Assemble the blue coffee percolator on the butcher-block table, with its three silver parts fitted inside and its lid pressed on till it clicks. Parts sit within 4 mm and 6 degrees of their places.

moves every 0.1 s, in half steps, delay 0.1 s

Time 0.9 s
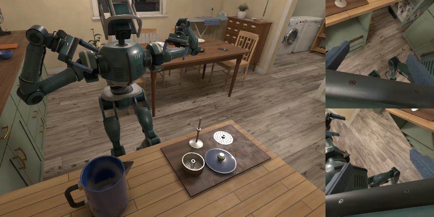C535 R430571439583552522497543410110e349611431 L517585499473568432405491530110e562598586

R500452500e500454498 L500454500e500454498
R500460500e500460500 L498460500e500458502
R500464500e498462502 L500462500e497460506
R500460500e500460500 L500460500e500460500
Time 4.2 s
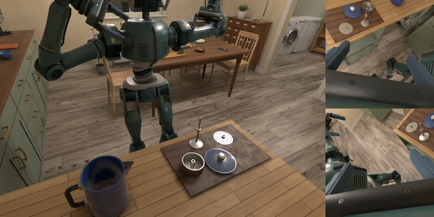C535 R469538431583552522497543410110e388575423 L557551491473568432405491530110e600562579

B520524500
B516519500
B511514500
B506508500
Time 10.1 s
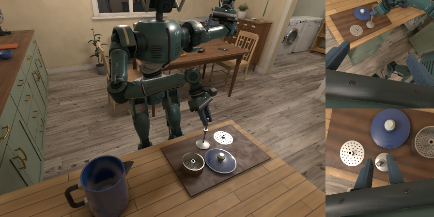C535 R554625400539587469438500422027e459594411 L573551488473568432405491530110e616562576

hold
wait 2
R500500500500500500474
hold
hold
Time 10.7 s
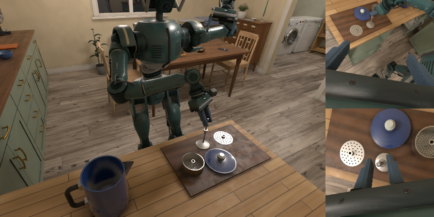C535 R554625400539587469438500422018e459594411 L573551488473568432405491530110e616562576

hold
hold
hold
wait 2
R500484500
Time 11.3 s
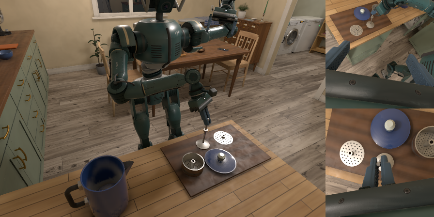C535 R554625400539587469438500422007e459594411 L573551488473568432405491530110e616562576

R500466500
R500440500
R496422499
R488406490500502500500
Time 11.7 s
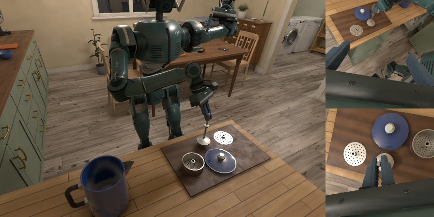C535 R554616400539587469438500422007e460591410 L573551488473568432405491530110e616562576

R473404479500506500500
R453410466500512500500
R439424455500516500500
R426440445500520500500
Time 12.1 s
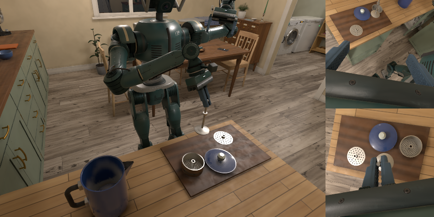C535 R547597394537587467433500426007e458581407 L573551488472568432405491530110e616562576

R421454440500520500500
R417458438500520500500
R415460437500522500500
R415462437500522500500
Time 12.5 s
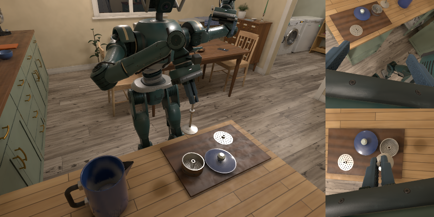C535 R530587382532587462423500436007e447576406 L573551488473568432405491530110e616562576

R415464439500522500500
R415466439500522500500
R411470437498522502500
R412476435500524502500
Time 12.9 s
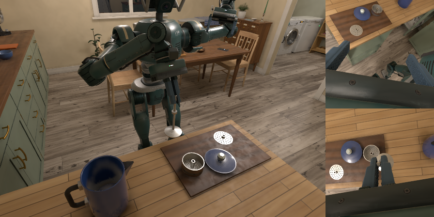C535 R510579367524587456413500451007e434571407 L573551488473568432405491530110e616562576

R412480435500524500500
R412486435500524500500
R410490434498524500500
R409494436498524500500
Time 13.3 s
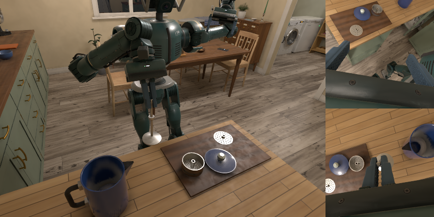C535 R493576354517587453406500465007e428569408 L573551488473568432405491530110e616562576

R409496436500524500500
R408498434500524500500
R411500437500524500500
R418508442500520502500
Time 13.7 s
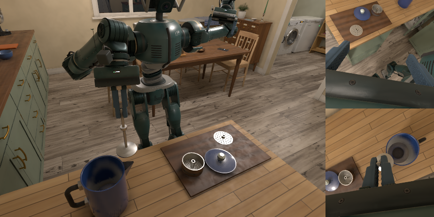C535 R474575340509587451402500482007e422568410 L573551488473568432405491530110e616562576

R429514450500516502500
R451520465498510500500
R471522481498506500500
R489514492
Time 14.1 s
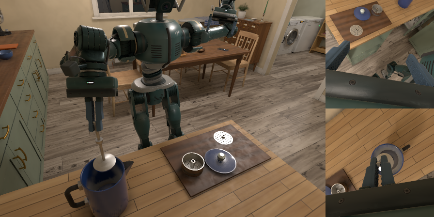C535 R461578331504586450400500492007e419567411 L573551488473568432405491530110e616562576

R496506497
hold
hold
R500514500
R500532500
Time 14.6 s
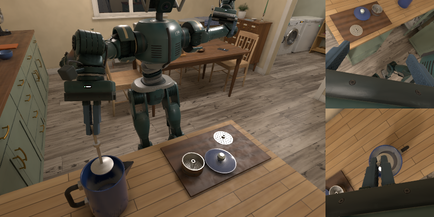C535 R460580330504586450400500493007e418568411 L573551488473568432405491530110e616562576

R498556498
R498576498
R498592498
R496600497
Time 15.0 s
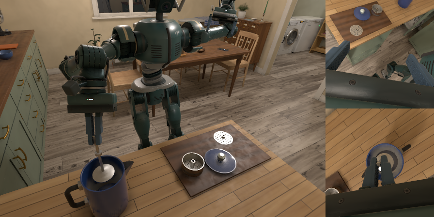C535 R460593330504586450400500492007e415575414 L573551488473568432405491530110e616562576

R498602500
R498598500
R498584500
R500570500
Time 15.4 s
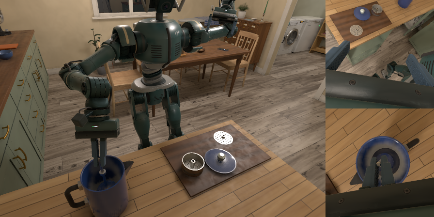C535 R460612330504587450400500492007e412580416 L573551488473568432405491530110e616562576

R500550500
R500534500
R500524500
R500520502500500502500
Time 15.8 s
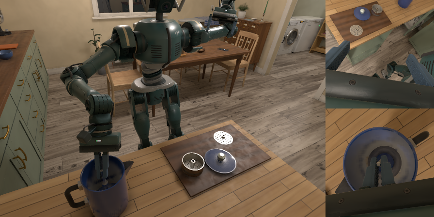C535 R460623330504587450400501492007e412584417 L573551488473568432405491530110e616562576

R500512500
R500504500500500500527
hold
hold
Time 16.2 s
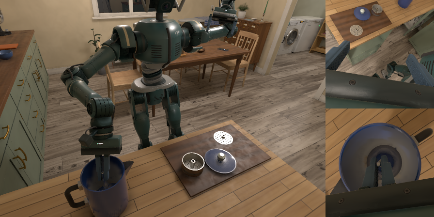C535 R460626330504587450400500492012e412585417 L573551488473568432405491530110e616562576

hold
hold
hold
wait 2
R500484500
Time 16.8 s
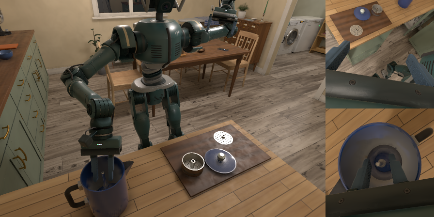C535 R460626330504587450400500492034e412585417 L573551488473568432405491530110e616562576

R500464500
R502438500
R510422504
R530424513500494500500
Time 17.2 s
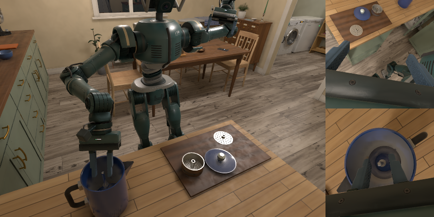C535 R460619330504587450400500492034e412583417 L573551488473568432405491530110e616562576

R555440525500488500500
R577466535502484500500
R596486544502480500500
R606502548502478500500
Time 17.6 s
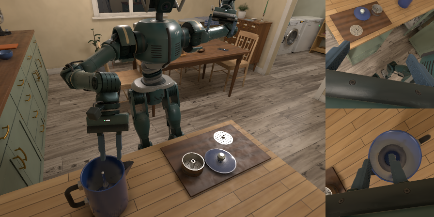C535 R470606335508587451401500485034e415580414 L573551488473568432405491530110e616562576

R607510550502476500500
R606518548502476500500
R604528548500476500500
R598540547500478500500
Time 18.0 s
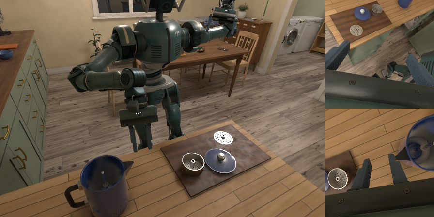C535 R492608345515587453405500469034e423582411 L573551488473568432405491530110e616562576

R596550546502478500500
R590556541502478500500
R588564541502478500500
R586568541500478500500
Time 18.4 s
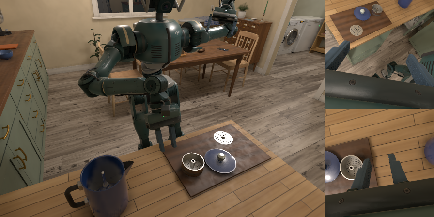C535 R514619356523588458412500452034e436589410 L573551488473568432405491530110e616562576

R583570540500480500500
R575566537500484500500
R568560532500488500500
R551544525
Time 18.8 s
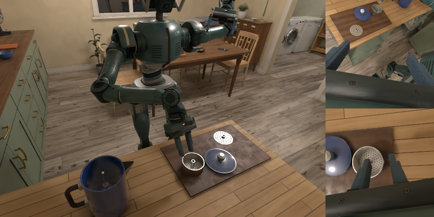C535 R529632363527588461419500442034e444594410 L573551488473568432405491530110e616562576

R534530518
R515516509
hold
hold
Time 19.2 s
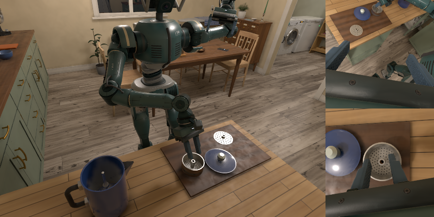C535 R537639367528588462420499440034e450597412 L573551488473568432405491530110e616562576

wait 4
R498498500
hold
hold
hold
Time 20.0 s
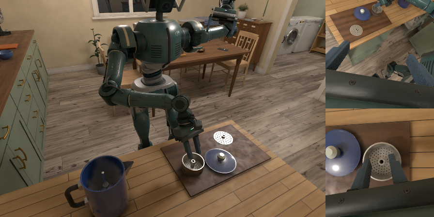C535 R537639367529588462420500440034e449597412 L573551488473568432405491530110e616562576

R500514498
R502530498
R502546500
R502552500500500500494
R500550500
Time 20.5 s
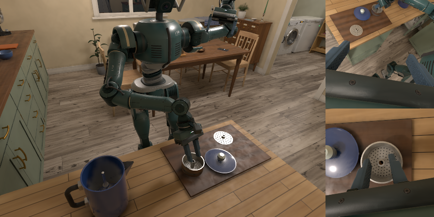C535 R537644367529588462420500440034e450599413 L573551488473568432405491530110e616562576

R500538500
R500520500
hold
hold
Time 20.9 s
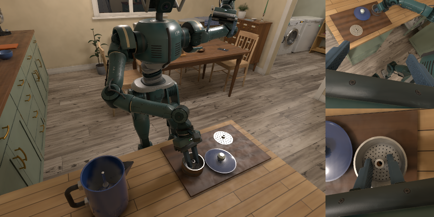C535 R537652367529588462420500439028e451602414 L573551488473568432405491530110e616562576

hold
hold
hold
R500500500500500500472
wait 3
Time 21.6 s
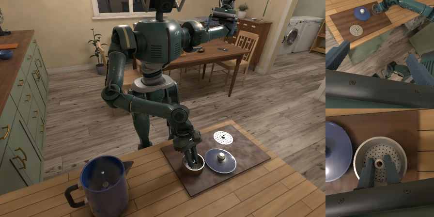C535 R537652367529588462420500440016e451602414 L573551488473568432405491530110e616562576

hold
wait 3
R500486500
R500466500
R500440498
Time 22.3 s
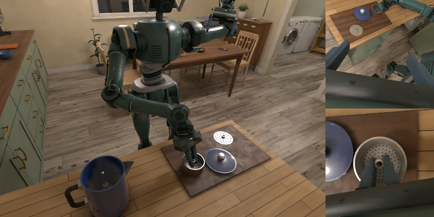C535 R537649367529588462420500440015e450601413 L573551488473568432405491530110e616562576

R500420500
R500404500
R496394497
R481396491502504500500
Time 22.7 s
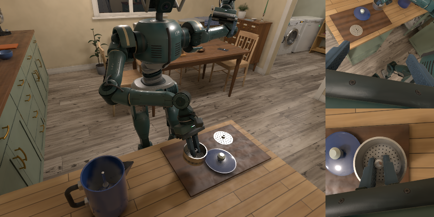C535 R537633367529588462420500440015e450595411 L573551488473568432405491530110e616562576

R462402484502508500500
R440420472500512500500
R421438463500516500500
R408458456500520500500
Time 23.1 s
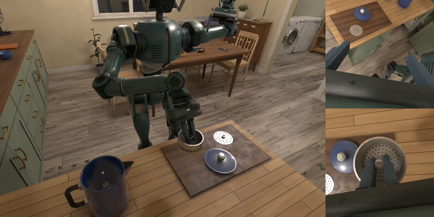C535 R528614362526588460416500445015e446587408 L573551488472568432405491530110e616562576

R402470453500522500500
R402480453500522500500
R400482453500522500500
R398486453500522500500
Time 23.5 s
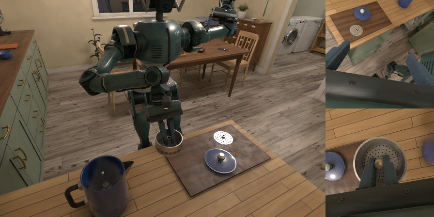C535 R507608352520588457409500459015e434583409 L573551488473568432405491530110e616562576

R398488453500522500500
R398492453500522500500
R398494453500522500500
R398498455500524502500
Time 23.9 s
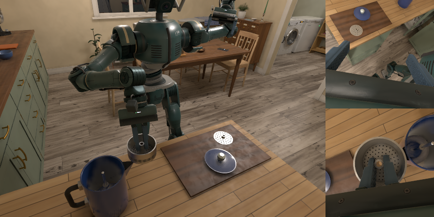C535 R486606342513588454403500474015e423581411 L573551488473568432405491530110e616562576

R398500455500524502500
R408506458498520500500
R421512464498516500500
R443520474500510500500
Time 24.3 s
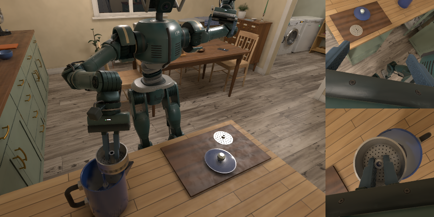C535 R466607333505588453401500489015e416579414 L573551488473568432405491530110e616562576

R466522484
R487516494
hold
R500500500
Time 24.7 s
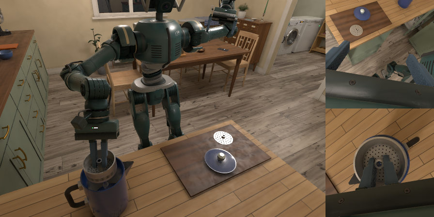C535 R460610330504588453400500492015e414580415 L573551488473568432405491530110e616562576

hold
hold
R502508500
R502516500
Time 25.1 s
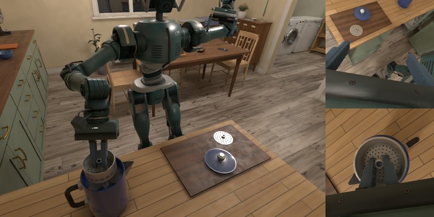C535 R459610330504588453400500492015e414580415 L573551488473568432405491530110e616562576

R502522500
R500522500
R500522500
R500526500
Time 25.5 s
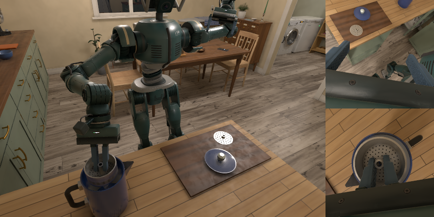C535 R460615330504588453400500492015e414581415 L573551488473568432405491530110e616562576

R500536500
R500544500
R500544500
R500542500
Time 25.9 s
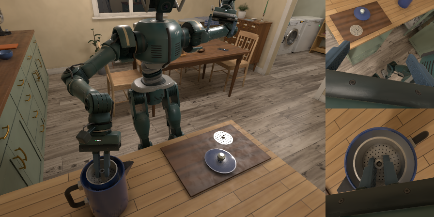C535 R460624330504588453400500492015e413585416 L573551488473568432405491530110e616562576

R500534500
R500524500
R498512500
hold
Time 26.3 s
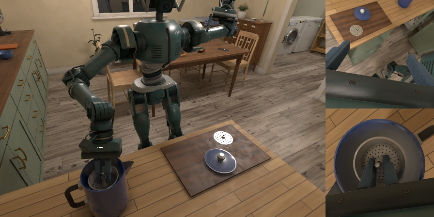C535 R460629330504588453400501492015e413586417 L573551488473568432405491530110e616562576

hold
R500502500500502502500
hold
R500502500500500500500
hold
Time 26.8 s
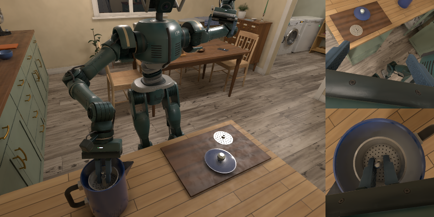C535 R460629330503588452400500493015e413587417 L573551488473568432405491530110e616562576

hold
R500502500500500500519
hold
hold
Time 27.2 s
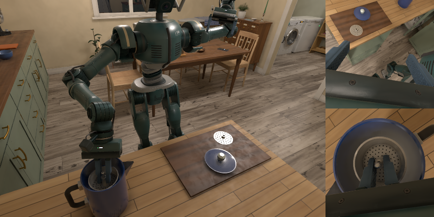C535 R460630330504588453400500492021e413587417 L573551488473568432405491530110e616562576

hold
R500496500
R500482500
R500464500
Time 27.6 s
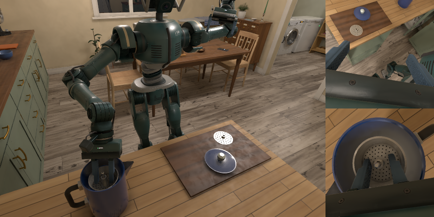C535 R460629330504588452400500492034e413587417 L573551488473568432405491530110e616562576

R500438500
R504420501
R516414511500496500500
R535424522500492500500
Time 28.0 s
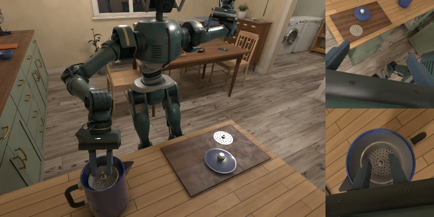C535 R460618330504588452400500493034e413583416 L573551488473568432405491530110e616562576

R559450538500486500500
R583476552500480500500
R593492560500478500500
R597498563500478500500
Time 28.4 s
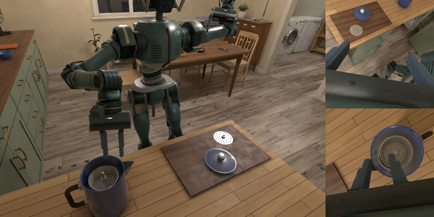C535 R471606337508588452401500483034e415580414 L573551488473568432405491530110e616562576

R597504565500476498500
R597506563498476498500
R597510563498476498500
R599514565500478500500
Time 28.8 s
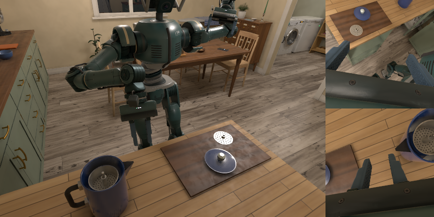C535 R491607351517587454406500467034e420582413 L573551488473568432405491530110e616562576

R595518564500478500500
R597520563500476500500
R593526562500476498500
R593530562498476498500
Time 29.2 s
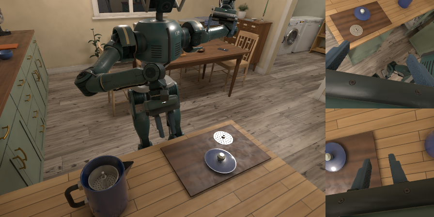C535 R512610365524587457413500451034e430586410 L573551488473568432405491530110e616562576

R593534562498476500500
R595536562500476500500
R591538562500478498500
R591538562498478498500
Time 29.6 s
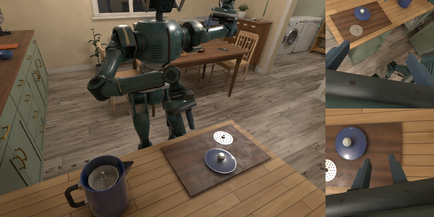C535 R531617378532587461422500437034e442590409 L573551488473568432405491530110e616562576

R591538562498476498500
R591536562498476500500
R591538562500476500500
R591538564500476498500
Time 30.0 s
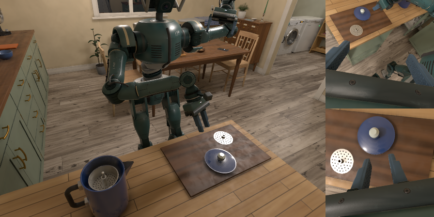C535 R550625391539586466434500425034e455595411 L573551488473568432405491530110e616562576

R591538564500476498500
R587538561498478498500
R582542556498482500500
R571544548500488500500
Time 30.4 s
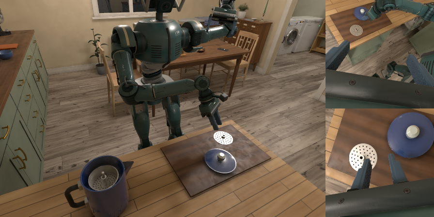C535 R569633404544586473448500415034e470598416 L573551488473568432405491530110e616562576

R551536535500494500500
R531526523
R514514511
R504506503500500498500
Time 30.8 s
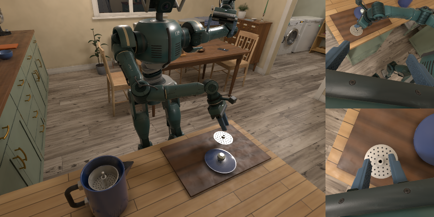C535 R581640412545586475453500412034e481600421 L573551488473568432405491530110e616562576

hold
hold
R500514500
R500530500
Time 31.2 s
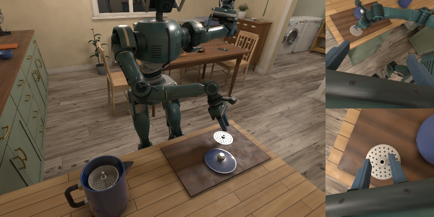C535 R581641413546585476453500412034e481601421 L573551488473568432405491530110e616562576

R502550500
R502558498500500500494
R500554500
R500540500
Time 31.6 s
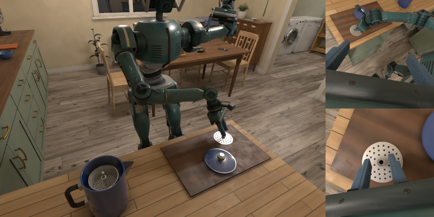C535 R582650413546585476453500412033e481604423 L573551488473568432405491530110e616562576

R500522500
hold
hold
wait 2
R500500500500500500472
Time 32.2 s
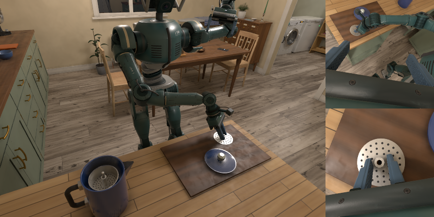C535 R582655413546585476453500412028e481606425 L573551488473568432405491530110e616562576

hold
hold
hold
hold
